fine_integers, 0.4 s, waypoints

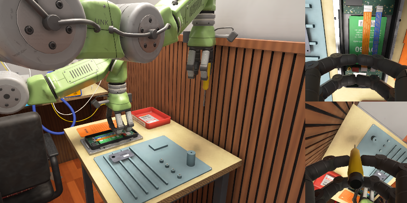R 629 -86 1061, 0 0 -100, -89 -46 0, 11, tips 19 -14 130, 18 13 131, -18 6 130, -18 -6 130. L 485 133 854, 0 0 -100, 13 99 0, 0, tips 18 8 130, 18 -6 130, -18 -6 130, -18 7 130. Base. Camera 115 -478 1218, 61 72 -34, 76 -65 0
62854,-8628,106086,26802,-16324,-15,1100,1875,-1427,13038,1842,1273,13088,-1842,599,12972,-1842,-561,12967,48504,13326,85388,-2106,-31344,31,0,1831,752,12993,1842,-572,12980,-1842,-641,12981,-1842,685,12976,0,0,0

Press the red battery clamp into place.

62771,-8608,106098,26823,-16365,-98,0,1864,-594,12530,2542,-127,12288,-1842,-535,12221,-1842,575,12223,48373,13303,85538,-2114,-31323,-8,27,1829,484,12925,1842,-367,12886,-1842,-417,12868,-1842,427,12883,40,-5,9
